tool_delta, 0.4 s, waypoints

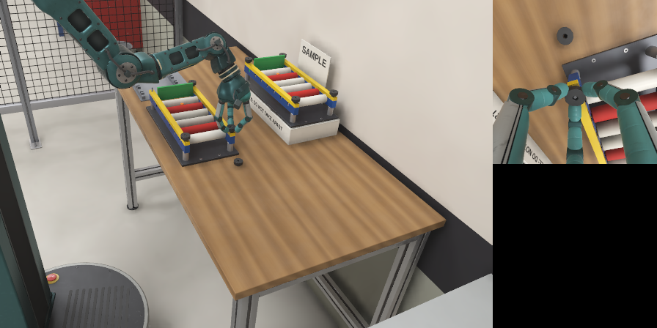R 2 668 1147, 0 100 0, -93 0 37, 21, tips 0 -18 152, 17 10 152, -17 10 152. Base. Camera 756, 4 57 82, 100 -7 0

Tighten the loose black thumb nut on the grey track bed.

R499501499500500564484t500523487i471483480m527484481 B500500500
